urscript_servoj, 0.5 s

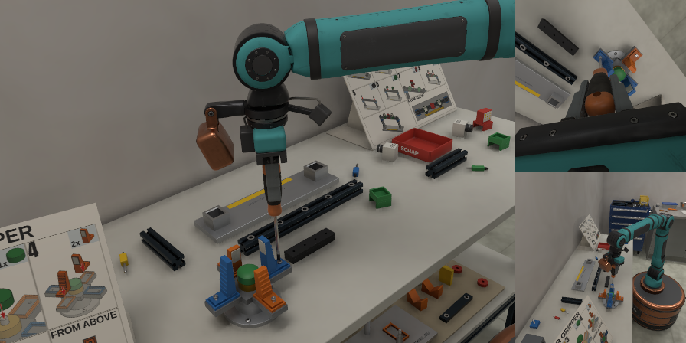R joints -55 8 84 0 88 -2, 452 555 221, 0 0 -100, -84 55 0, 31. Camera -116 944 620, 75 -47 -47, -57 -81 -9
servoj([-0.9570, 0.1373, 1.4705, -0.0019, 1.5312, -0.0360])
rq_move(182)

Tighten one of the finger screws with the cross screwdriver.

servoj([-0.9557, 0.1373, 1.4709, -0.0024, 1.5298, -1.2962])
rq_move(204)
